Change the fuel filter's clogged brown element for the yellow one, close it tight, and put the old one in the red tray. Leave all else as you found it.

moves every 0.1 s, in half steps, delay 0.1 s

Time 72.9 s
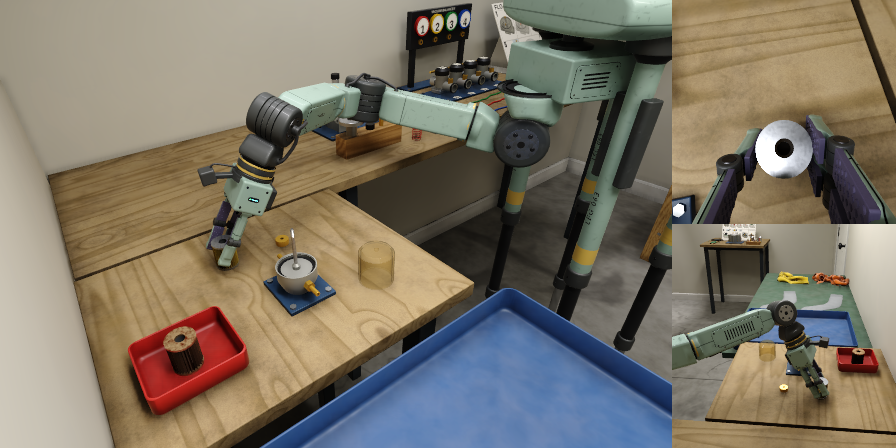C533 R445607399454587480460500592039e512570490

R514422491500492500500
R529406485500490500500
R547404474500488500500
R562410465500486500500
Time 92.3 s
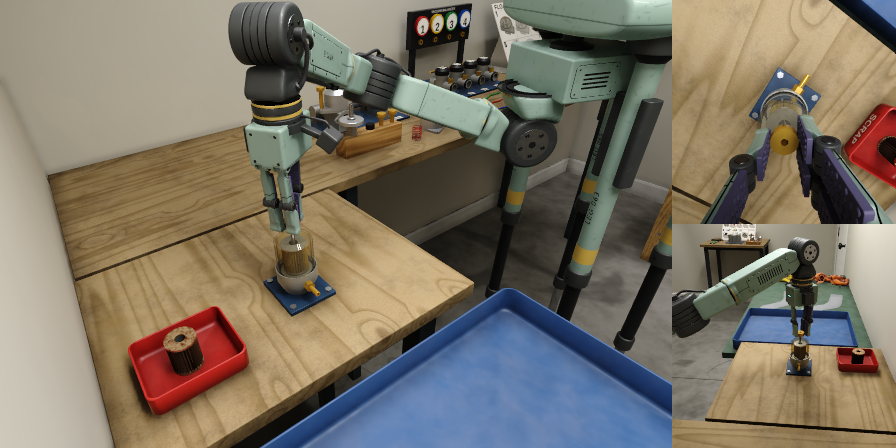C533 R479580380500600500462500408024e515552455

R500510500
R500510500
hold
R500504500
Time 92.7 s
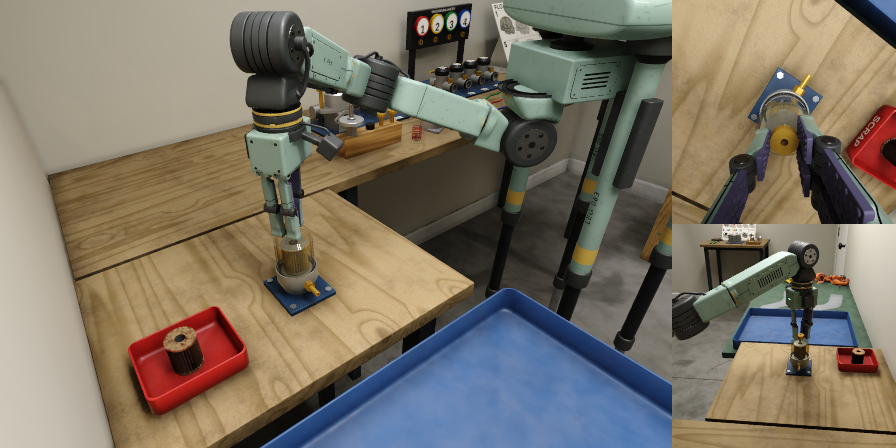C533 R479582380500600500462500408024e514553456

hold
hold
R500504500500526500500
R500504500500556500500
R500504500500582500500
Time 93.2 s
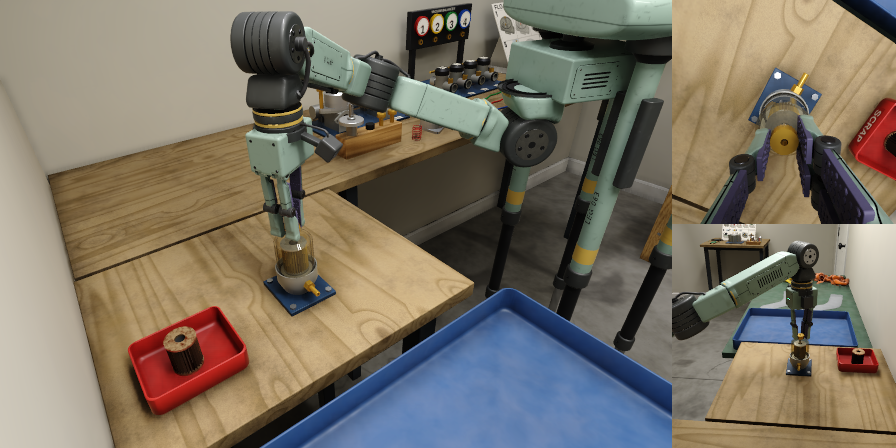C533 R479582380500600500450500413024e514553456

R500504500500598500500
R500504500500608500500
R500504500500610500500
R500504500500610500500
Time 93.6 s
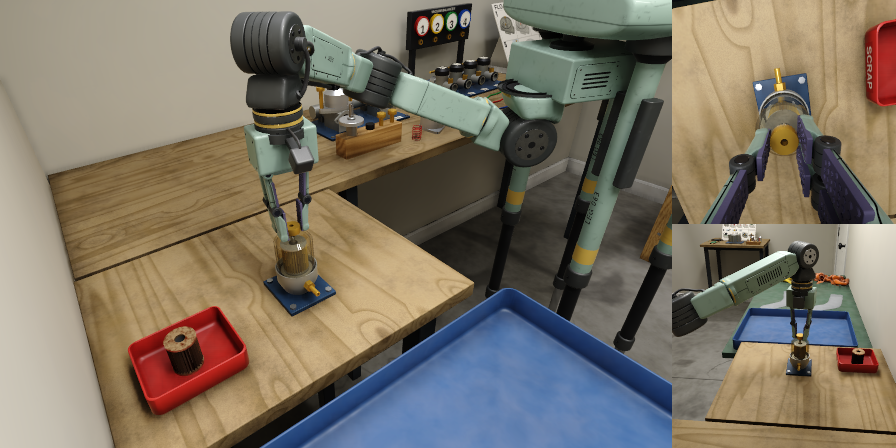C533 R479582379500600500406500466024e515551457

R500504500500610500500
R500504500500612500500
R500502500500612500500
R500502500500612500500
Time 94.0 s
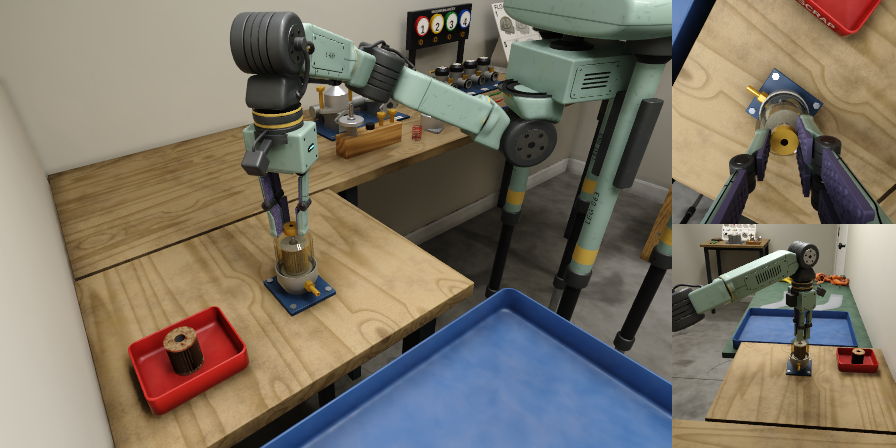C533 R479582379500600500410500543024e516548457

R500502500500610500500
R500502500500608500500
R500502500500608500500
R500502500500608500500
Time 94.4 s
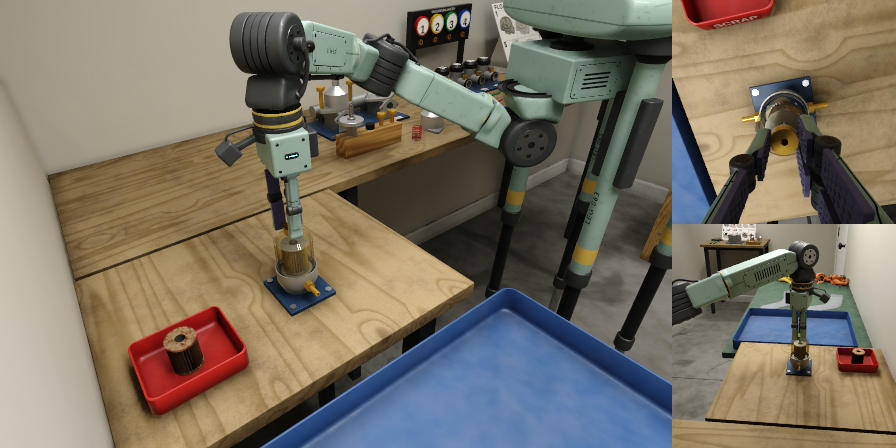C533 R479582379500600500469500595024e518545457

R500502500500608500500e498504500
R500502500500612500500
R500502500500612500500
R500502500500608500500e498504500
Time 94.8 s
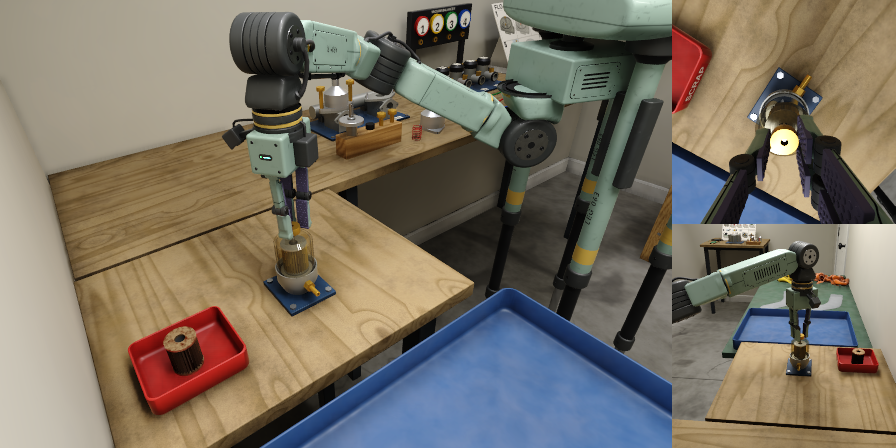C533 R479582379500600500546500589024e519544457

R500502500500608500500
R500502500500610500500
R500502500500608500500
R500502500500592500500
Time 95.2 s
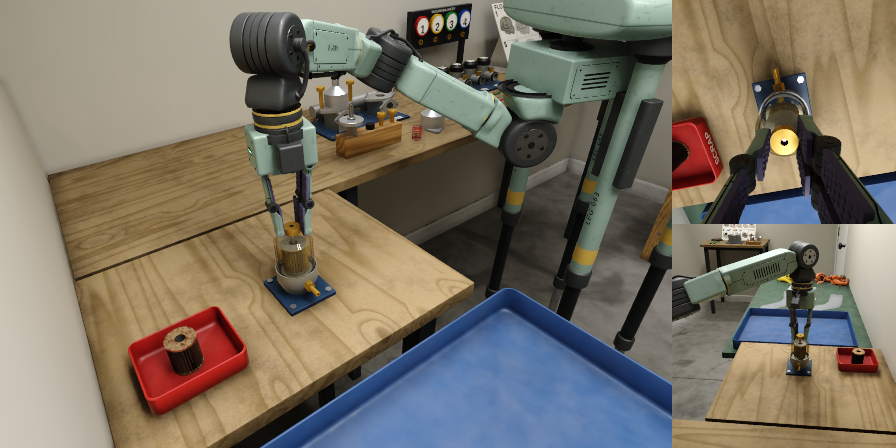C533 R479582379500600500595500530024e519543457

R500502500500572500500
R500502500500540500500
hold
R500502500500502500500
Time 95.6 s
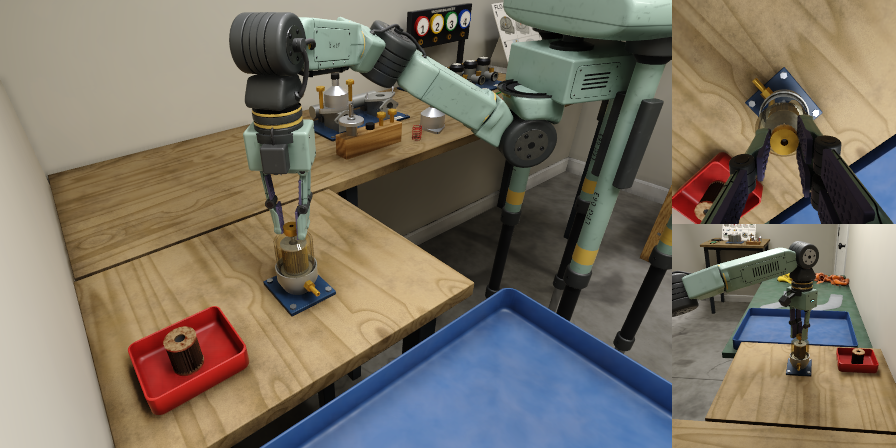C533 R479582379500600500599500487024e521540457

hold
R500502500500494500510
R500502500500472500509
R500502500500444500500
R500502500500416500500
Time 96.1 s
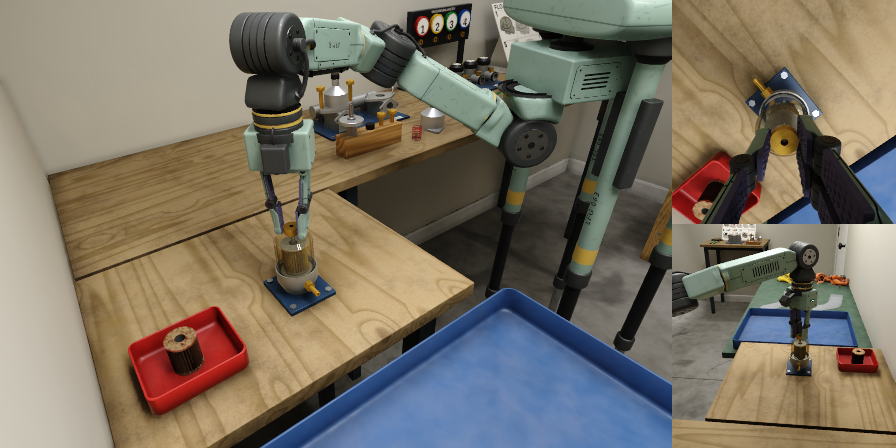C533 R479582379500600500600500494024e521540457

R500502500500396500500
R500502500500386500500
R500500500500386500500
R500500500500388500500
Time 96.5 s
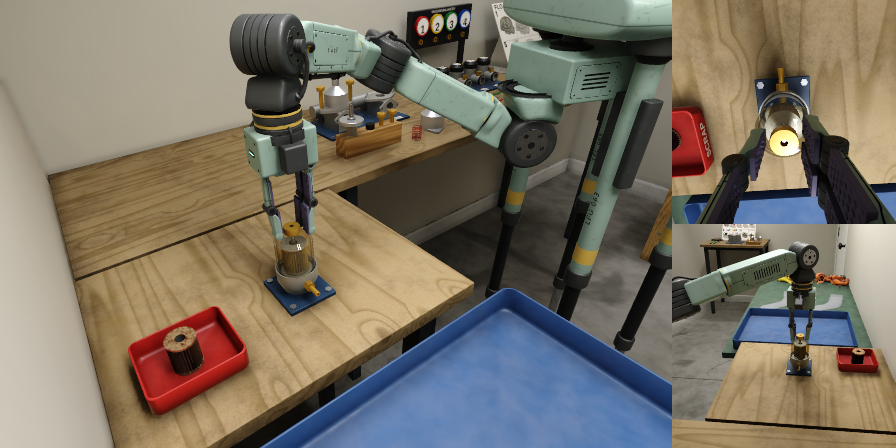C533 R479582379500600500581500559033e519544457

R500498500500388500500
R500500500500388500500
R500500500500386500500
R500500498500388500500
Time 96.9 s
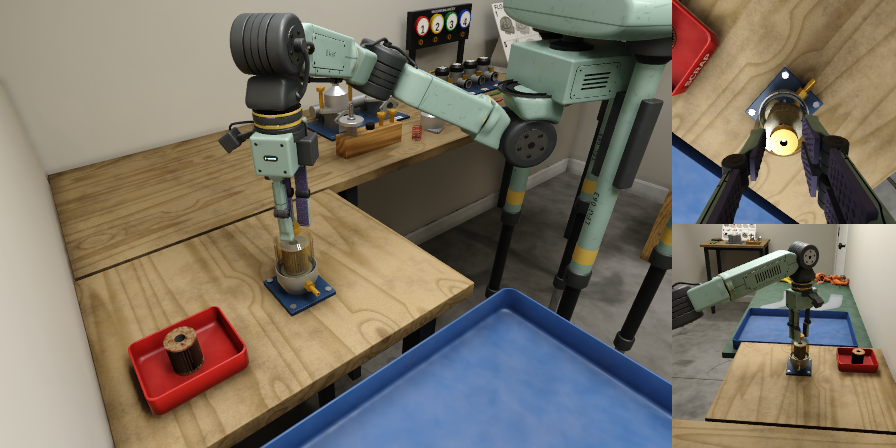C533 R479582380500600500512500599033e517547457

R500500500500388500500
R500500500500388500500
R500500500500386500500
R500500500500390500500
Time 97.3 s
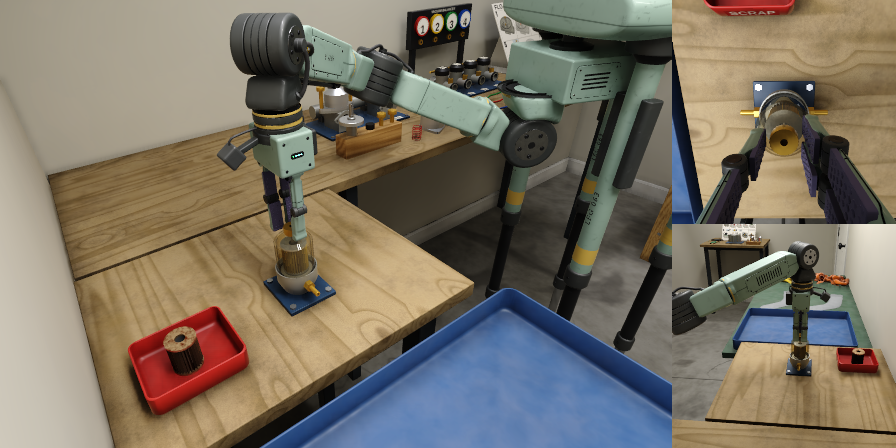C533 R479582379500600500435500576033e515550457

R500500500500388500500
R500500500500388500500
R500502500500388500500
R500502500500390500500
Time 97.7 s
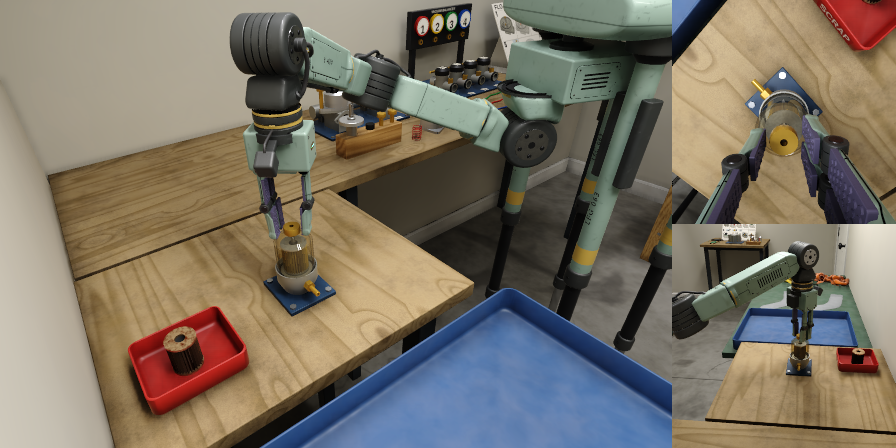C533 R479582379500600500400500504033e514553456

R500500500500386500500
R500500500500388500500
R500500500500388500500e502496500
R500500498500388500500
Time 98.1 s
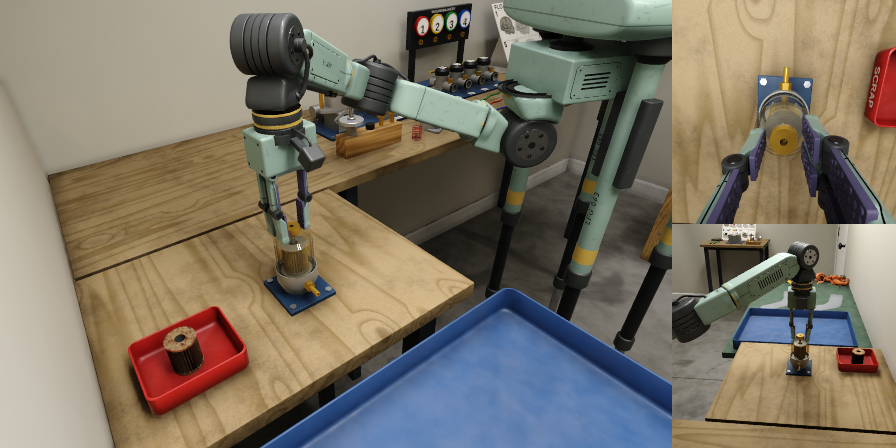C533 R479582380500600500428500431033e514555456

R500498500500386500500
R500500500500388500500
R500502500500386500500
R500500500500388500500e502490502
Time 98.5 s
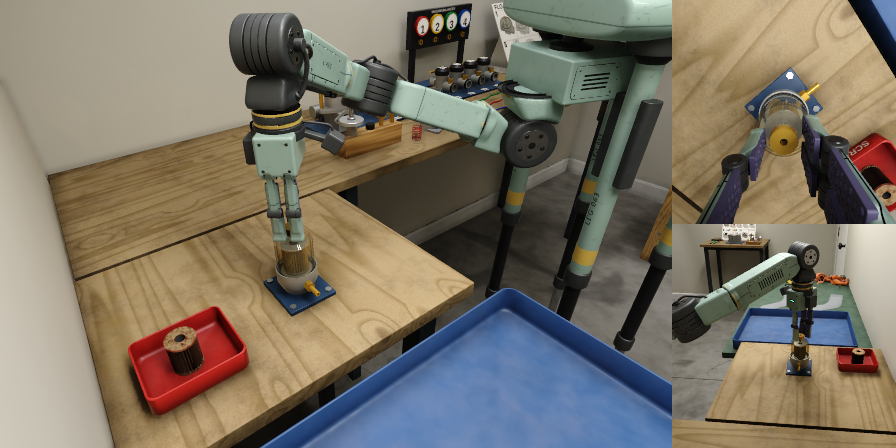C533 R479582379500600500501500400033e514556455

R500500500500392500500
R500498502500406500500
R500502500500432500482
R500500498500486500500
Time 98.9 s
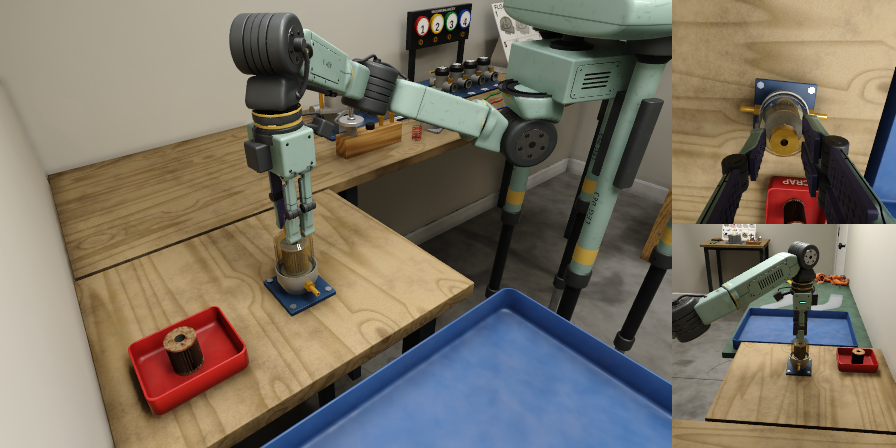C533 R479582380500600500570500429033e514555456

R500500500500540500500
R500500500500582500500
R502500500500604500500
R502500500500614500500
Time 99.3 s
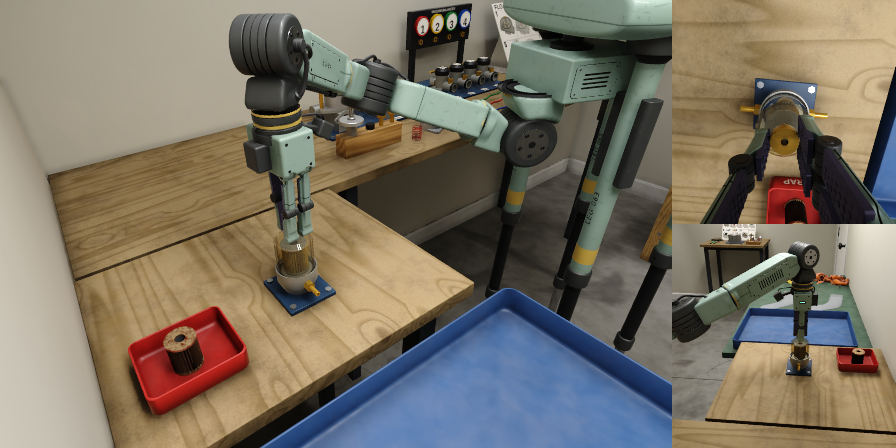C533 R479582379500600500556500417025e514555456

R500500500500616500500
R500500500500614500500
R500500500500616500500
R500500498500614500500
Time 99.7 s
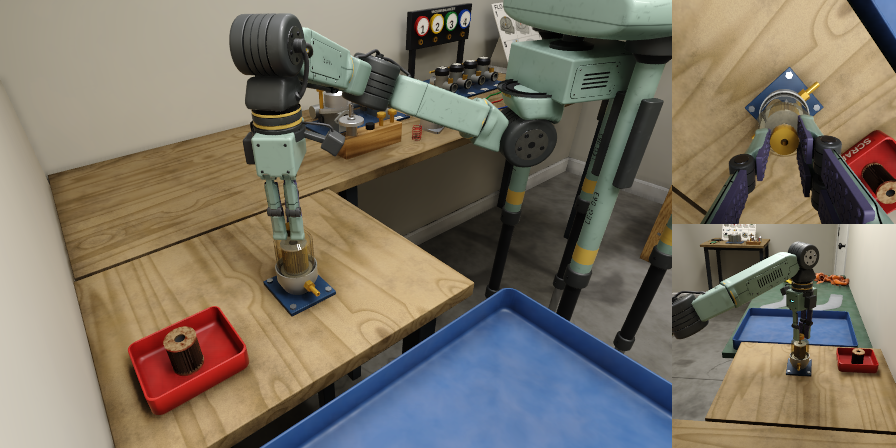C533 R479582380500600500477500403024e515552457

R500500498500614500500
R500500498500612500500e510478502
R500500498500612500500
R500500498500614500500
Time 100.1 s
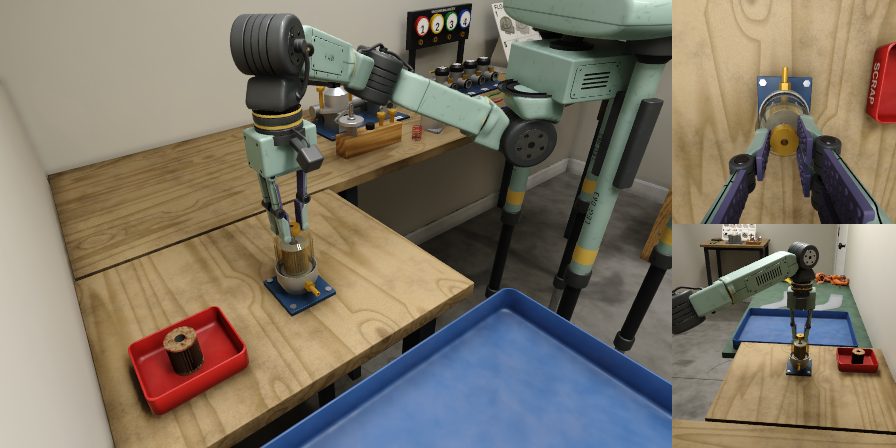C533 R479582380500600500413500450024e516549457

R500500498500614500500
R500500498500616500500
R498500498500614500500
R498500498500614500500e504494498
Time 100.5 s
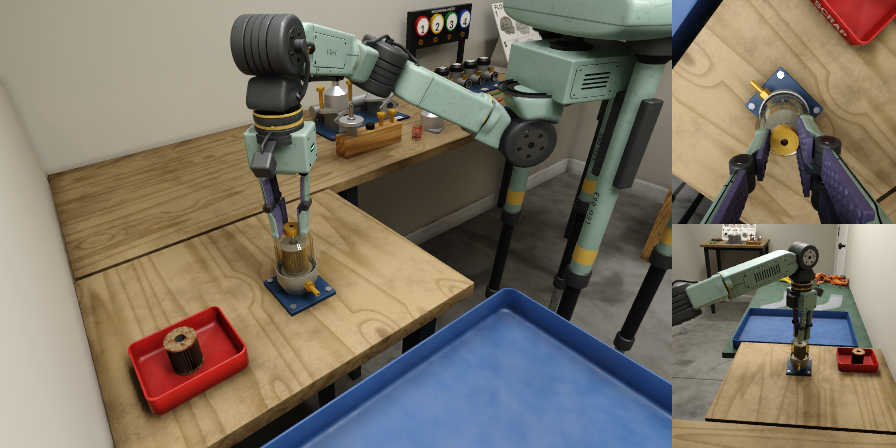C533 R479582380500600500405500530024e518545458

R498500498500616500500e500500498
R498500498500614500500
R498500500500614500500e498504500
R498500500500614500500
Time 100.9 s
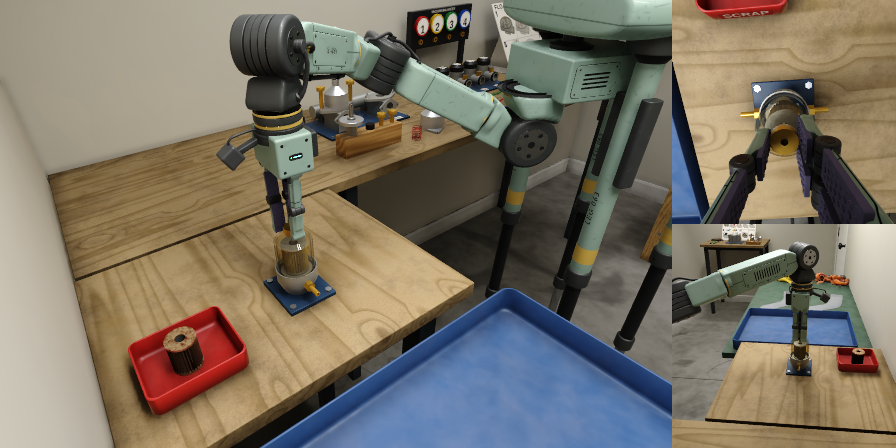C533 R479583379500600500458500591024e519544457

R498500500500614500500
R498500500500614502500e498502500
R498500500500614502500
R498500500500616500500e500500500
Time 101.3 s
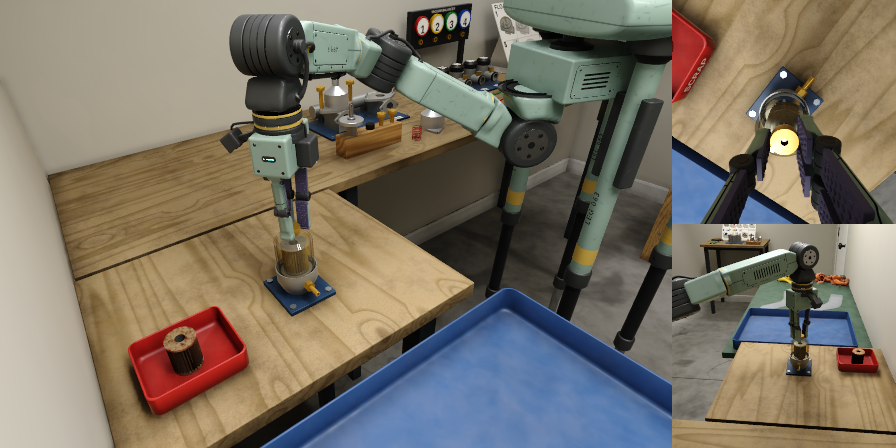C533 R479583379500600500538500592024e519544457

R500500500500614500500e498504500
R500500500500616500500
R500500500500612500500
R500500502500596500500
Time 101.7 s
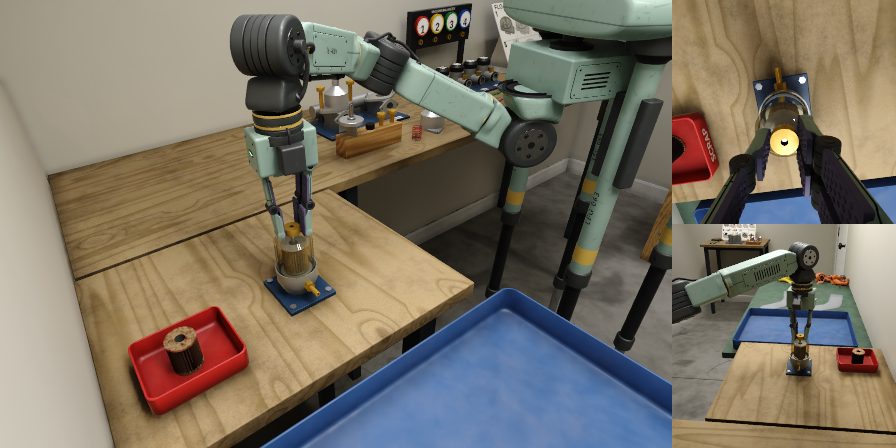C533 R479583379500600500594500534024e519544457

R500500502500574500500
R500500500500542500500
R500500500500516500500
hold
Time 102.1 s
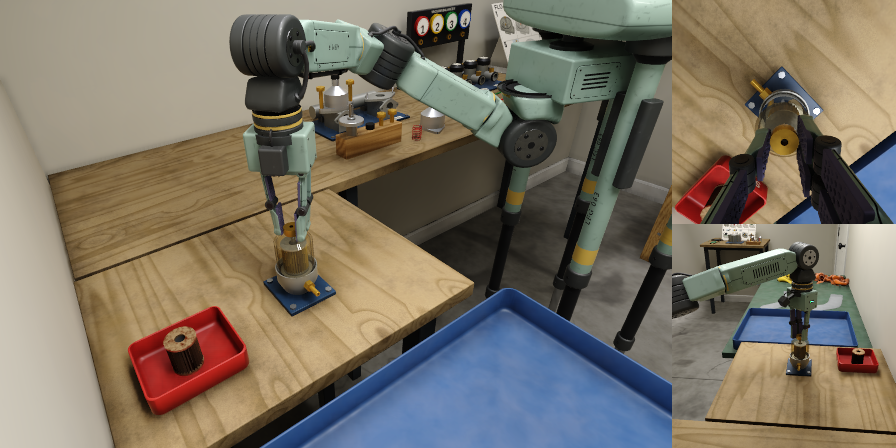C533 R479583379500600500598500481024e520541457

hold
R500500500500472500510
R500500500500442500509
R500500500500414500500
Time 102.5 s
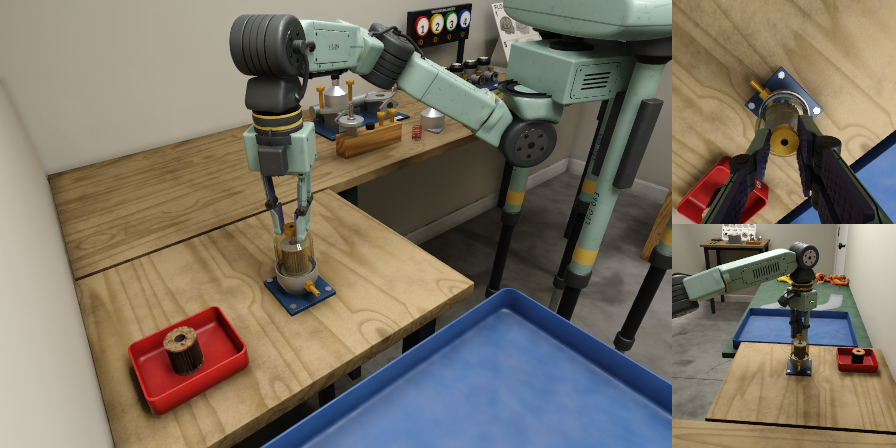C533 R479583379500600500599500487024e520541457

R500500502500398500500
R500500500500390500500
R500500500500384500500
R500500500500386500500
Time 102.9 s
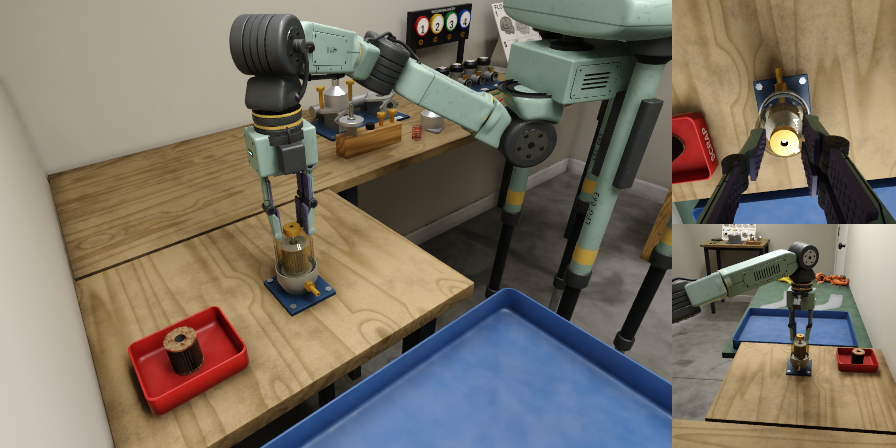C533 R479583379500600500584500554033e518545458

R500500500500386500500
R500500500500386500500
R500500500500386500500
R500500500500384500500
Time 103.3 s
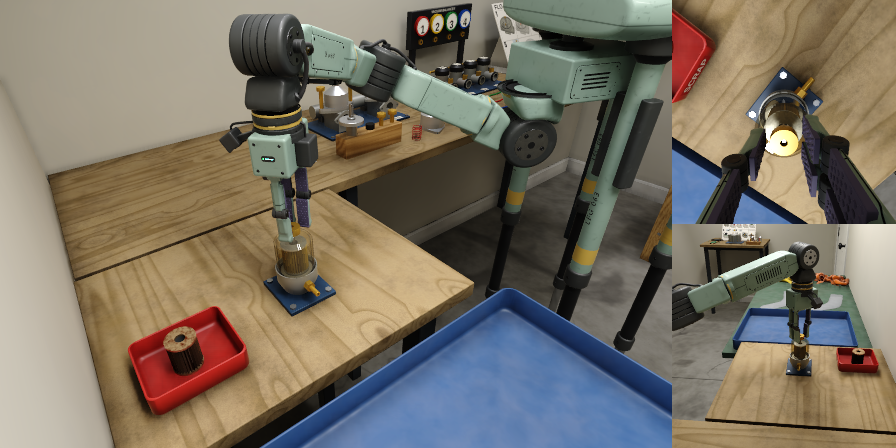C533 R479582379500600500518500598033e517548457

R500502500500384500500
R500500500500384500500
R500500500500386500500
R502500500500386500500
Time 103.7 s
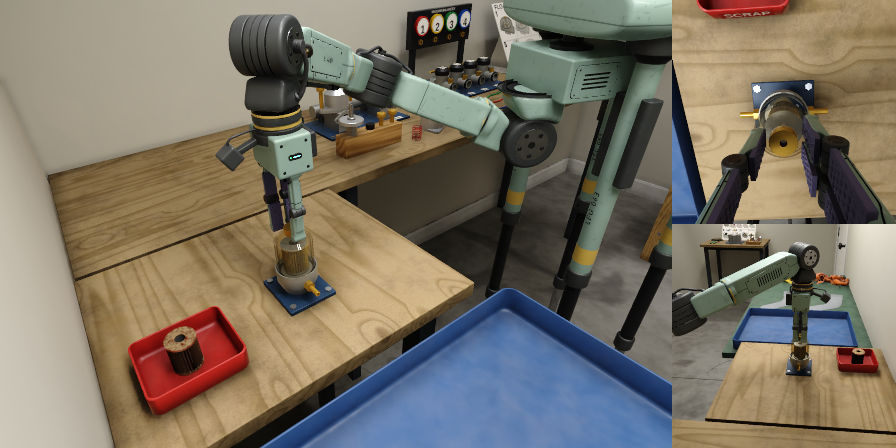C533 R479583380500600500439500579033e515551457

R500502500500386500500
R500500498500386500500
R500500500500386500500
R502500500500388500500
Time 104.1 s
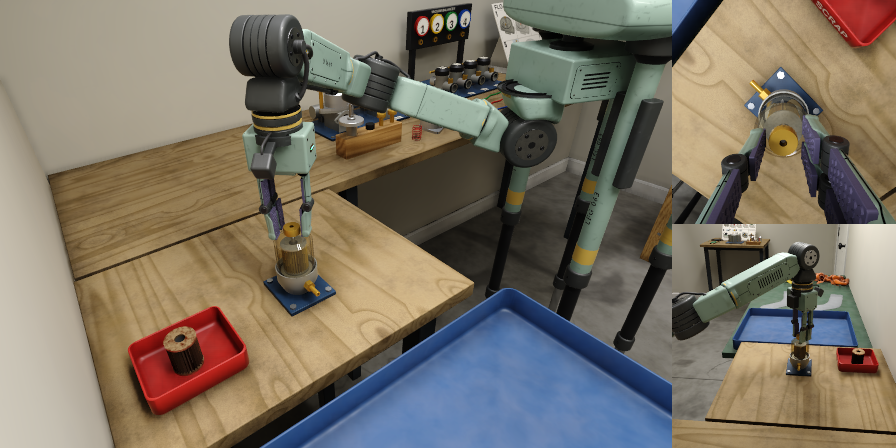C533 R479583379500600500400500508033e514554456

R500500500500384500500
R500500500500386500500e502496502
R500500500500386500500
R500500500500386500500
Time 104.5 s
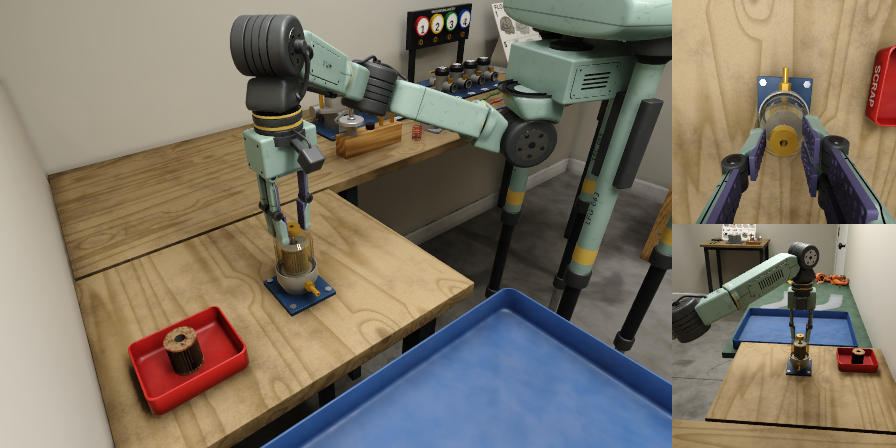C533 R479583379500600500427500432033e514555456

R500500500500388500500
R500500500500388500500
R500500500500386500500e502490500
R500500500500386500500
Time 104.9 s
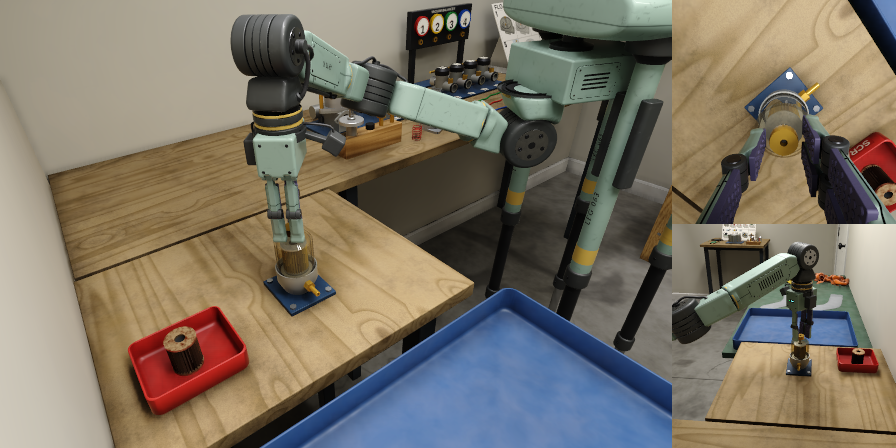C533 R479583379500600500500500400033e513556456

R500498500500388500500
R500502500500402500500
R500502500500432500482
R500500500500486500500
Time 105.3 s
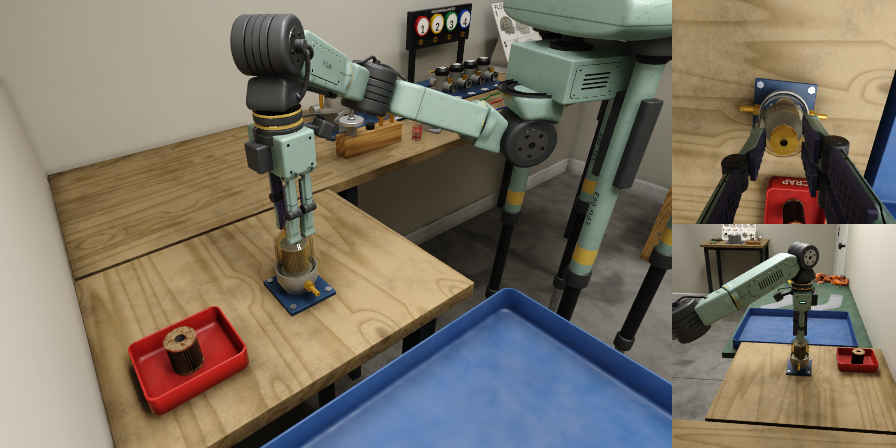C533 R479583379500600500571500429033e513556456

R500498500500540500500
R500500500500582500500
R500500500500604500500
R500500500500612500500
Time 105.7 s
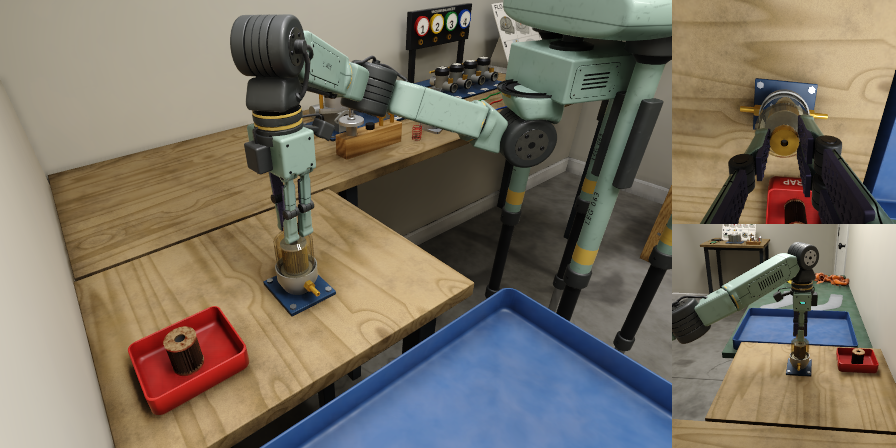C533 R479583380500600500557500418024e514555456

R500500500500614500500
R500500500500616500500
R500500498500612500500
R500500498500614500500
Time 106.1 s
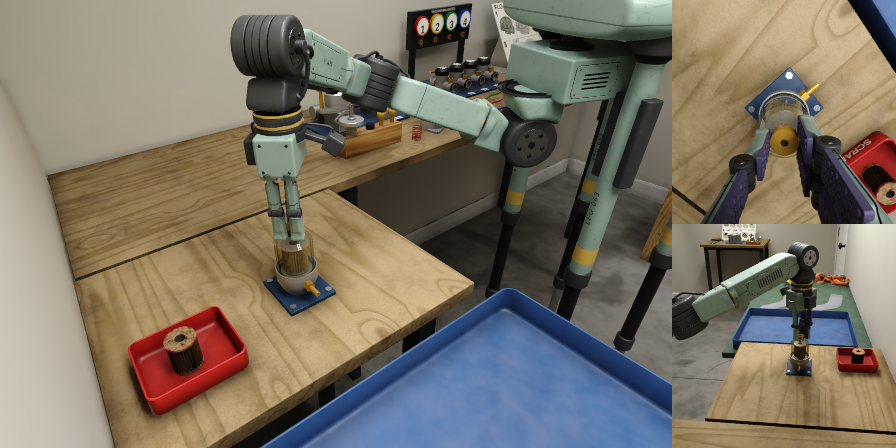C533 R479583380500600500478500402024e514553457

R500500498500614500500
R500500500500614500500
R500500500500614500500
R500500500500614500500
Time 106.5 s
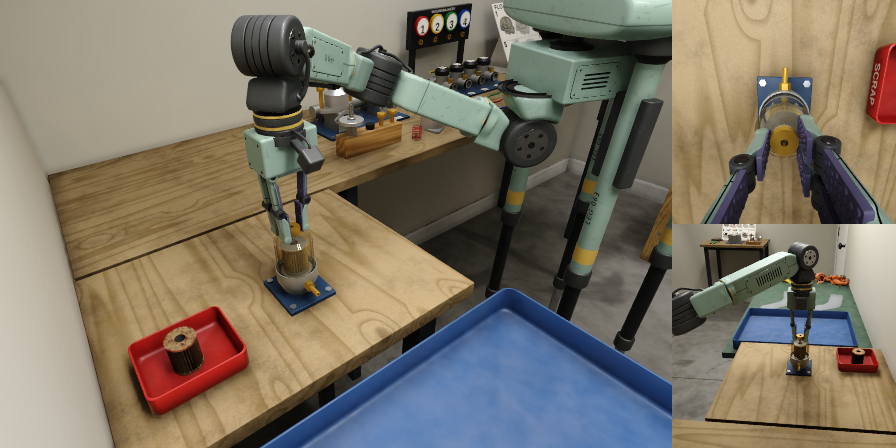C533 R479583380500600500413500450024e516550457

R498500500500614500500
R498500500500614500500
R498500500500614500500
R500500500500616500500
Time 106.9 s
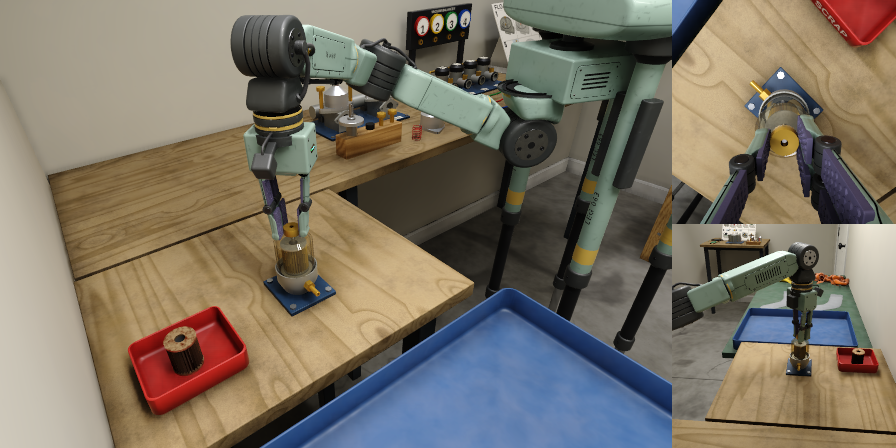C533 R479583379500600500404500529024e517547457

R500500500500614500500
R500500500500612500500e502496498
R498500500500612500500
R500500500500612500500e500502500
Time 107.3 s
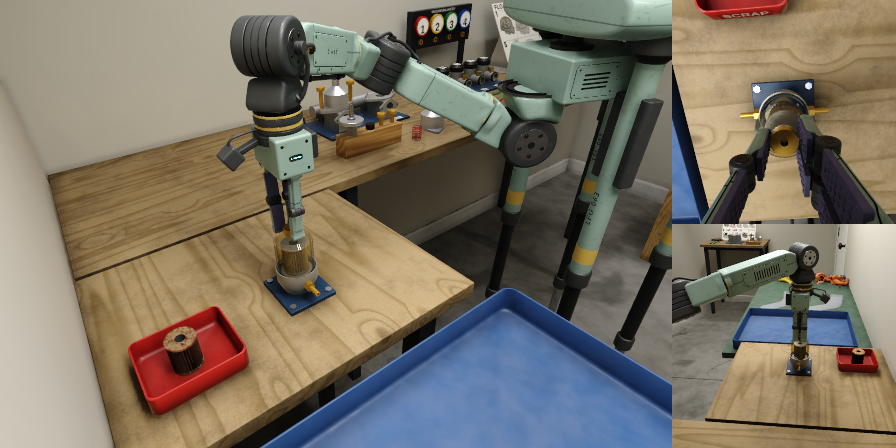C533 R479583379500600500458500591024e518544457

R500500500500616500500e498504500
R500500500500614500500
R500500500500614500500e500498500
R500500500500616500500e498502500
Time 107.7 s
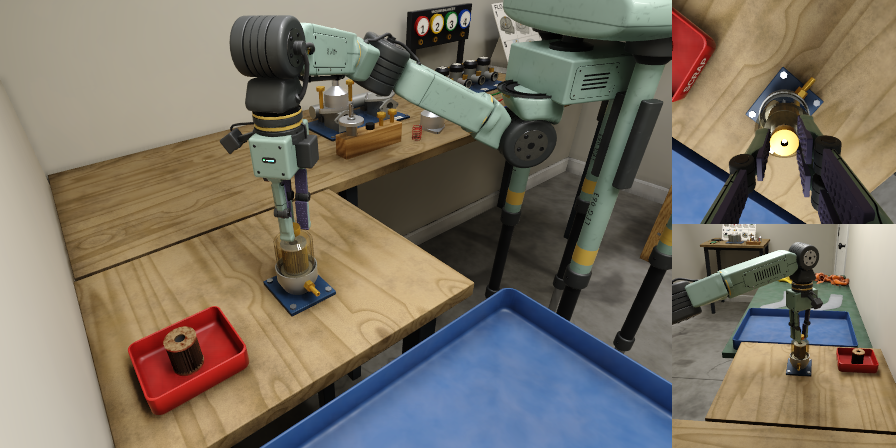C533 R479583379500600500537500593024e519544457

R500500500500614500500
R500500500500614500500
R500500500500610500500
R500500500500596500500
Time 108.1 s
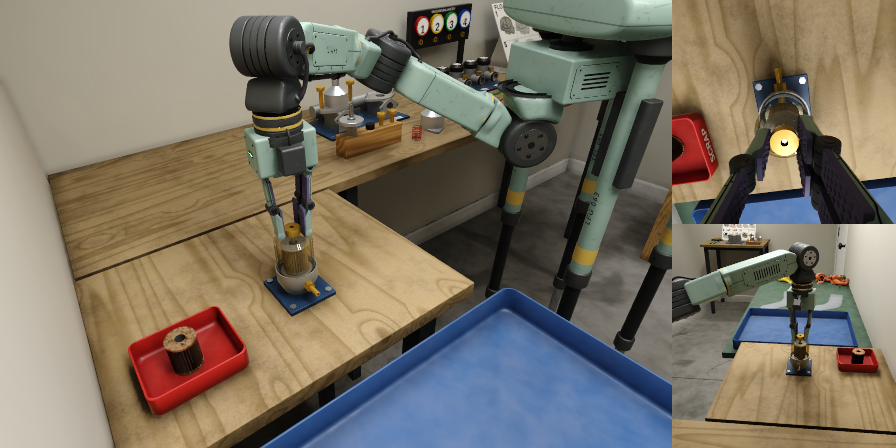C533 R479583379500600500594500535024e519543457

R500500500500576500500
R500500500500542500500
R500500500500516500500
hold
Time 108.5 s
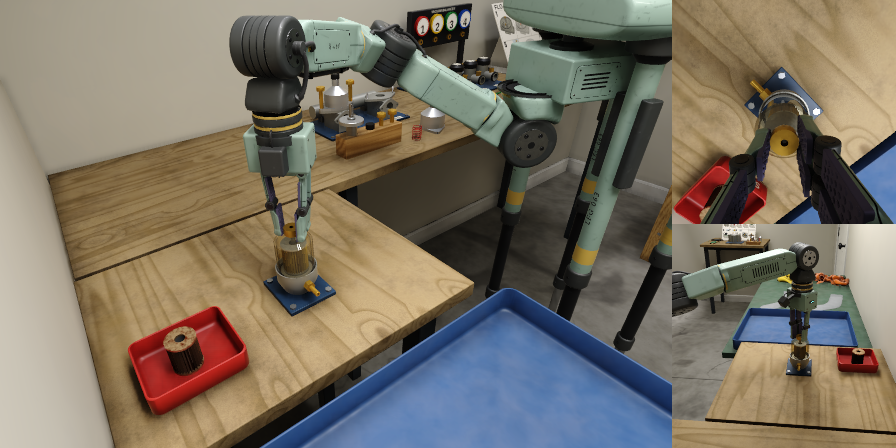C533 R479583379500600500598500481024e521540457

hold
R500500500500472500510
R500500500500442500509
R500500500500414500500
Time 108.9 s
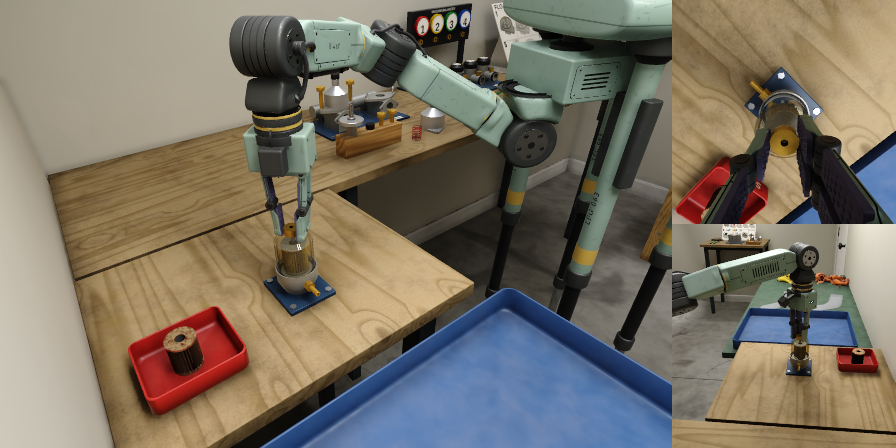C533 R479583379500600500599500487025e521540457

R500500500500396500500
R500500500500388500500
R500500500500388500500
R500500500500386500500
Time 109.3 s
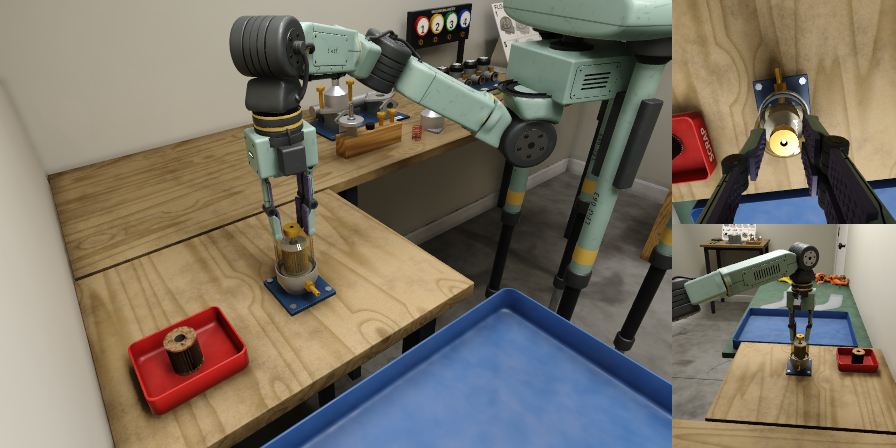C533 R479583379500600500584500554033e519544458

R500500500500384500500
R500500498500388500500
R500500500500388500500
R500500500500384500500
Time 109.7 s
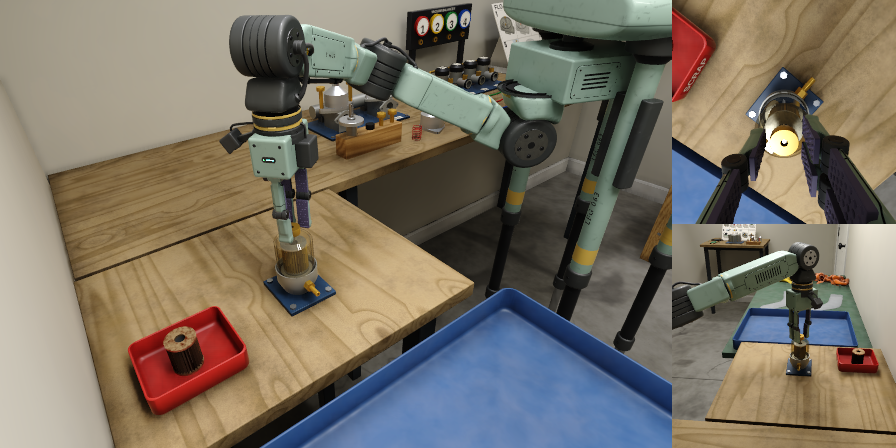C533 R479583379500600500518500598033e517547457

R500500500500386500500
R500500500500384500500
R500500500500386500500
R500502500500384500500
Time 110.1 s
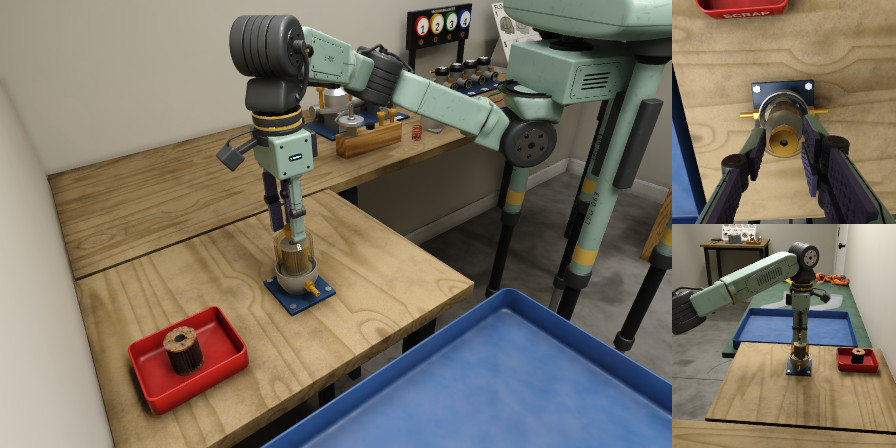C533 R479583379500600500440500580033e516550457

R500500500500386500500
R500500500500386500500
R500500500500386500500
R500500500500386500500
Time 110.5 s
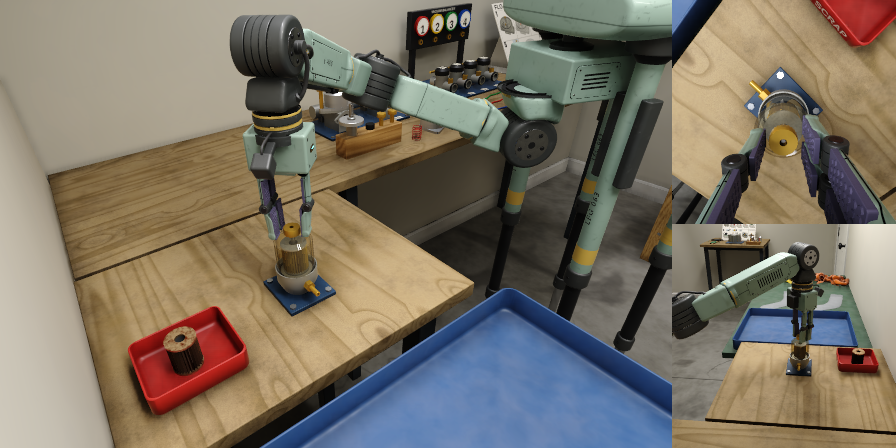C533 R479583379500600500400500509033e514553456

R500500500500386500500
R500500500500384500500
R500502500500384500500e500498500
R502500500500384500500
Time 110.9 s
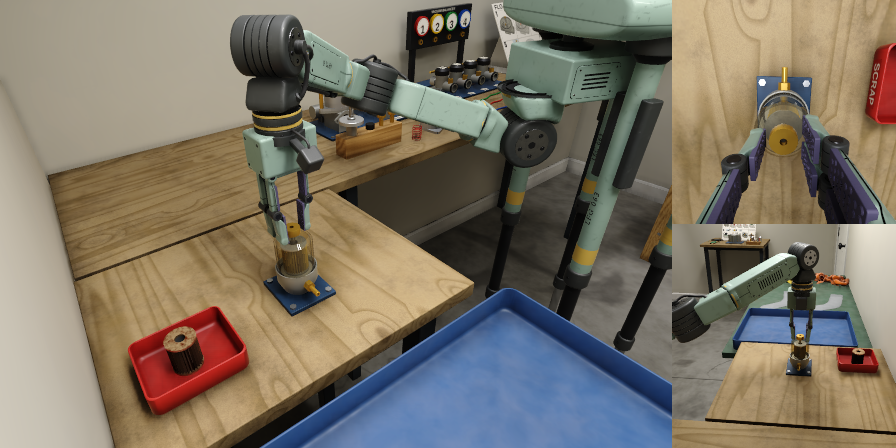C533 R479583380500600500426500433033e514555456

R500498500500386500500
R500500500500384500500
R500502498500386500500
R500500500500386500500e504490502
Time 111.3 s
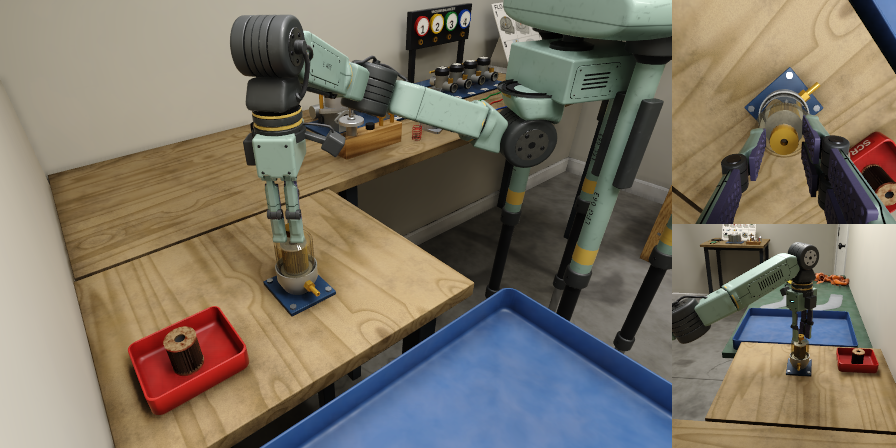C533 R479583379500600500500500400033e513556456

R500500500500390500500
R500498502500404500500
R500500500500430500482
R500500500500484500500
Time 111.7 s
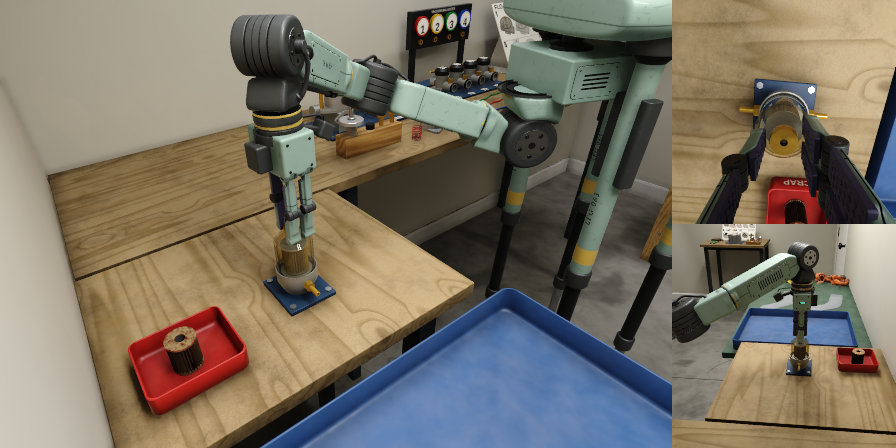C533 R479583380500600500569500428033e514555456

R500500500500540500500
R500500500500582500500
R500500500500604500500
R500500500500614500500
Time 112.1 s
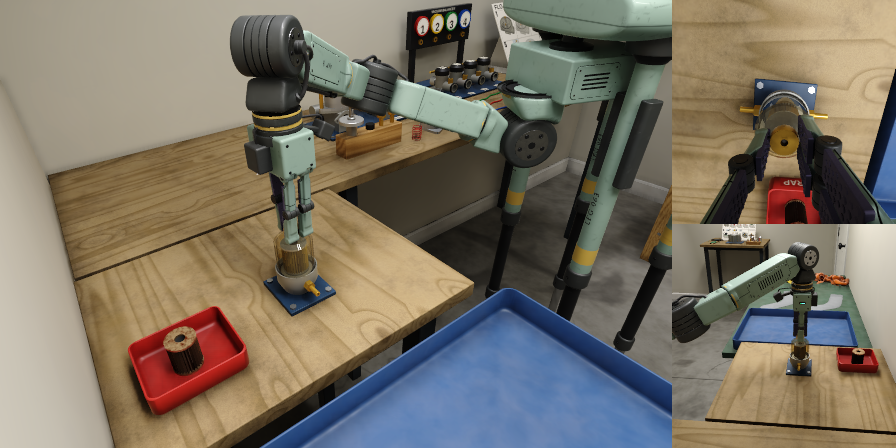C533 R479583380500600500557500418025e514555456

R500500500500612500500
R500500500500614500500
R500500500500614500500
R500500498500614500500
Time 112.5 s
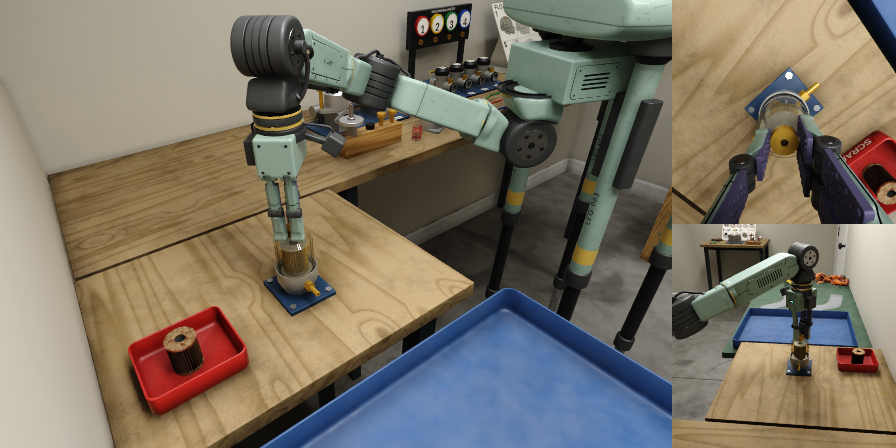C533 R479583380500600500477500403024e515552457

R500500500500616500500e508478502
R500500500500616500500
R500500500500612500500
R500500500500612500500
